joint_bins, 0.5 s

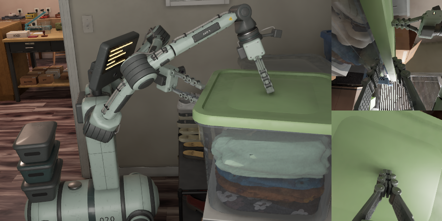R joints -27 141 44 62 119 -92 25, 614 -397 532, 37 -10 -92, -26 -97 0, 0. L joints 131 0 -87 110 44 -53 12, 405 -320 509, 60 -78 -17, 19 -7 98, 34. Torso joints 276. Camera 167 -1488 898, 11 93 -35, 99 -13 -4

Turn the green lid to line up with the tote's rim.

128 123 126 139 126 134 133 0 128 128 128 128 128 128 128 74 128
